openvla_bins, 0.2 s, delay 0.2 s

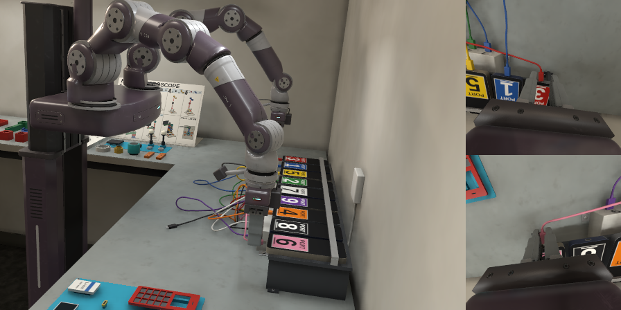R 48 178 977, -7 96 27, 15 -26 95, 12. L 152 -38 1623, -8 96 27, 14 -25 96, 28. Base. Camera 523, 8 -96 -26

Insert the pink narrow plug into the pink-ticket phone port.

128 128 128 128 128 128 0 128 128 128 128 128 128 76 128 128 128
